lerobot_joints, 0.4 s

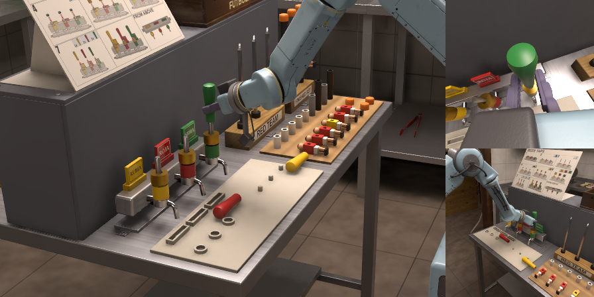R joints 14 47 9 103 20 -41 -2, 744 -105 180, 89 -17 -42, -18 -98 1, 23. Torso joints 576. Base. Camera 8 1260 741, 42 -82 -39, -89 -44 -4
{"j1.pos": 14.2, "j2.pos": 46.7, "j3.pos": 8.9, "j4.pos": 103.1, "j5.pos": 19.7, "j6.pos": -40.8, "j7.pos": -2.3, "grip.pos": 32, "t1.pos": 576.0, "forward.pos": 0.0, "left.pos": 0.0, "turn_left.pos": 0.0}

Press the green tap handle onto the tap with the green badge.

{"j1.pos": 14.2, "j2.pos": 47.9, "j3.pos": 8.9, "j4.pos": 102.9, "j5.pos": 19.7, "j6.pos": -42.0, "j7.pos": -1.8, "grip.pos": 19, "t1.pos": 576.0, "forward.pos": 0.0, "left.pos": 0.0, "turn_left.pos": 0.0}
